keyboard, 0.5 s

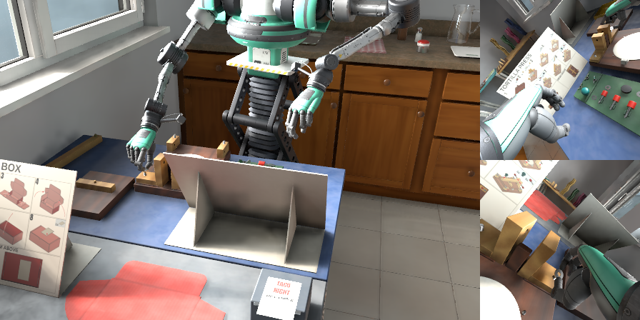R -310 723 1304, -7 97 -25, -26 -26 -93, 8, tips 18 31 107, 18 62 108, 6 45 65, -10 42 58, -22 41 52. L 183 575 1293, 1 100 0, 68 0 74, 35, tips 15 -22 124, 24 -71 125, 6 -72 126, -10 -40 66, -21 -39 60. Base. Camera 1542, 0 46 89, 100 0 0

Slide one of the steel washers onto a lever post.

R> f7 x8
